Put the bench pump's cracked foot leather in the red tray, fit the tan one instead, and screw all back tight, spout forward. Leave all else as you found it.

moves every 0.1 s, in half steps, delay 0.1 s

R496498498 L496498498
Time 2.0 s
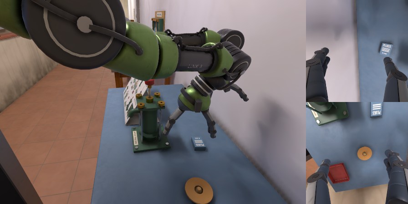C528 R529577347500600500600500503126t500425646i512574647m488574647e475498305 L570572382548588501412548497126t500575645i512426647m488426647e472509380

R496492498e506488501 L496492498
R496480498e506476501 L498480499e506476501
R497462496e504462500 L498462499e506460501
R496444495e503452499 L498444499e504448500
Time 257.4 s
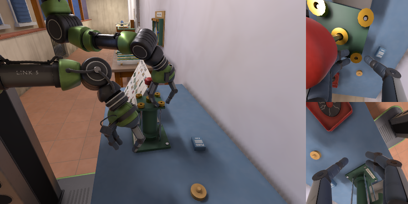C528 R480586341500600500406500533040t500470646i512528646m488528647e387511312 L510573390500600500595500530036t500527644i512473647m488474646e414509419

L498498500500496500500t500501501m500500501
L498486500500476500500
L496474501500450500500t500501500
L498464502500424500500m500501500
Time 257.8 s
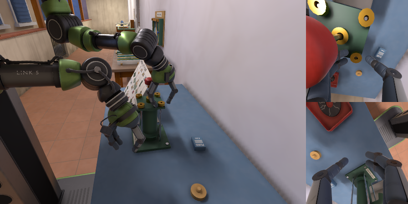C528 R480586341500600500406500534040t500470646i512528646m488528647e387511312 L510572390500600500593500537041t500529645i512471647m488471647e415509418

L498462502500406500500
L498460502500396500500
L498456502502398500500
L495434503502426500500
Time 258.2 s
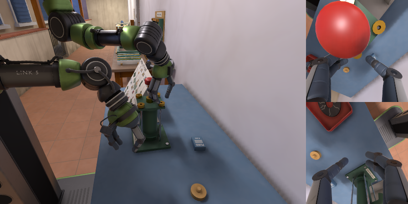C528 R480586341500600500406500534040t500470646i512528646m488528647e387511312 L509568390500600499569501572042t500530645i512471647m488471647e419507415

L489408506502462500500
L467384513502496500500
L439378528500516500500
L408406550500530500500
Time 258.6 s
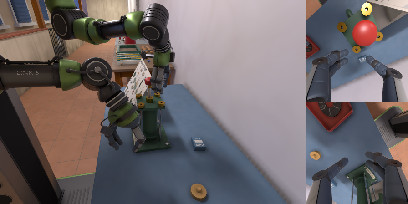C528 R480587341500600500406500534040t500470646i512528646m488528647e387511312 L508555391500600500545500590042t500530645i512471647m488471647e422505413

L387452570500540502500
L392518577502540502500
L409574575502538500500
L438610554502528500500
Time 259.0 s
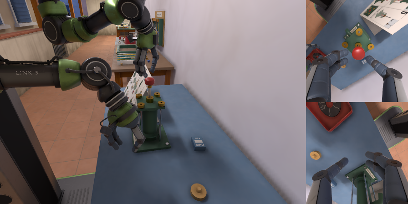C528 R480586341500600500406500534040t500470646i512528646m488528647e387511312 L493545400501600500560500580042t500530645i512471647m488471647e407511421

L464618533500512500500
L483598515500478500500
L491572506500444500500
L494550501500420500500
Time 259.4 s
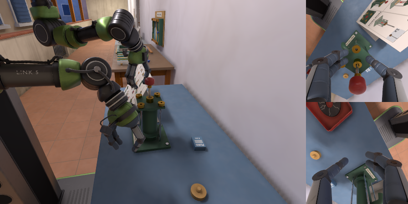C528 R480586341500600500406500534040t500470646i512528646m488528647e387511312 L485562407500600500566500575042t500530645i512471647m488471647e395513427

L496542501500408500500
L496538501500404500500
L497534504502408500500
L498524502502434500500
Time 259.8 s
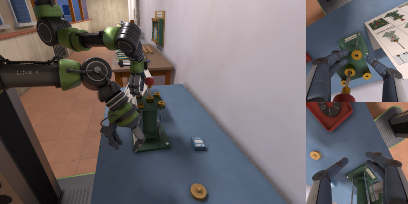C528 R480587341500600500406500534040t500470646i512528646m488528647e387511312 L485570407500600499525501597042t500530645i512471647m488471647e401513424

L498512502502462500500
L498504502
hold
hold
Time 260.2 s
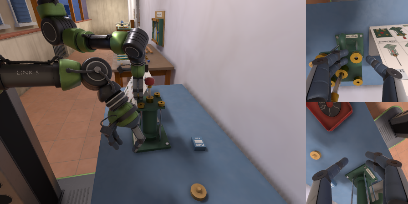C528 R480586341500600500406500534040t500470646i512528646m488528647e387511312 L485573407500600500495500600042t500530645i512471647m488471647e406512423

hold
Lt500496500i500504500m500505500
Lt500488500i500512500m500512500
Li500512500m500512500
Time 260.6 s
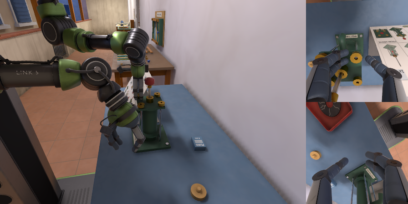C528 R480586341500600500406500534040t500470646i512528646m488528647e387511312 L485573407500600500495500600033t500525645i512476647m488476647e406511423

Lt500495500i500504500m500504500
Lt500493498i500506498m500507498
Lt500481491i500516493m500516493
Lt500470484i500525489m500525489
Lt500470483i500525489m500525488
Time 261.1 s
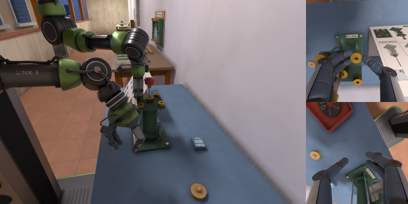C528 R480586341500600500406500534040t500470646i512528646m488528647e387511312 L485574407500600500495500600020t500518645i512482646m488482646e406511422

L498498500500506498500i500525489m500526489
L498496500500532498500m500526488
L498496500500564500500
L498498500500588500500
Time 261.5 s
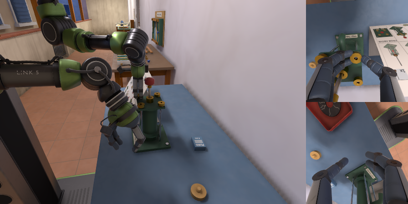C528 R480586341500600500406500534040t500470646i512528646m488528647e387511312 L485574407500600500504500600018t500517644i512482646m488483646e404512423

L498498500500600500500
L498496500500604500500
L498496500500600498500
L498496500502574498500
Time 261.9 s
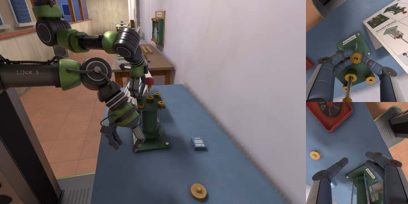C528 R480586341500600500406500534040t500470646i512528646m488528647e387511312 L485574407499600499548501588018t500517644i512482646m488483646e398513426

hold
hold
L498498500500508498500
hold
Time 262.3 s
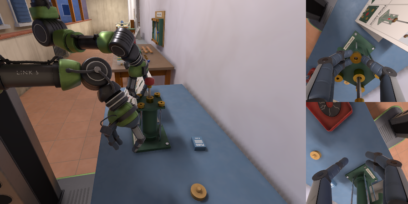C528 R480586341500600500406500534040t500470646i512528646m488528647e387511312 L485574407500600500572500569018t500517644i512482646m488483646e393514428

hold
L498498500500538500500
L498498500500572500500
L498498500500598500500
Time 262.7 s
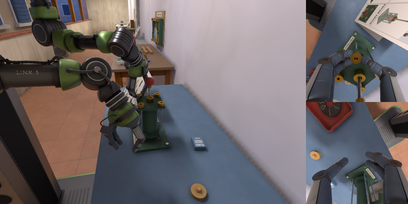C528 R480586341500600500406500534040t500470646i512528646m488528647e387511312 L485574407500600500576500565018t500517644i512482646m488483646e392514428

L498498500500604498500
L498496500500578498500
L498496502501546496500
Lt500471485i500528487m500521490
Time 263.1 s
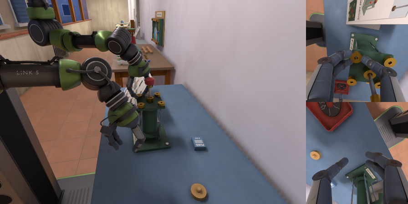C528 R480586341500600500406500534040t500470646i512528646m488528647e387511312 L485574406499600500598501521017t500517644i512481646m488485645e387514431

hold
hold
L497498505
L497498505500502500500
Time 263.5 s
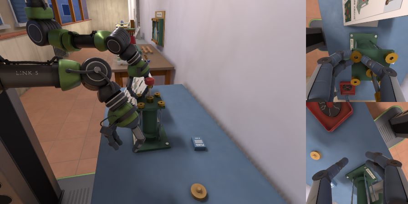C528 R480587341500600500406500534040t500470646i512528646m488528647e387511312 L485574406500600500599500513017t500517644i512480646m488486645e386514431

Lt500475488i500525489m500517492
Lt500489496i500511497m500507497
Lt500501500i500499500m500499500
Lt500502500i500499500m500498500
Lt500503500i500498500m500497500
Lt500503500i500497500m500497500
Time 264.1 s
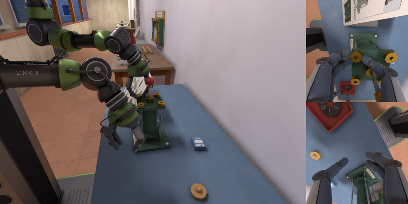C528 R480587341500600500406500534040t500470646i512528646m488528647e387511312 L485573406500600500599500512022t500520644i512478647m488483646e386514431

Lt500510501i500492500m500488500
Lm500486500
Lt500507501
Lm500496501
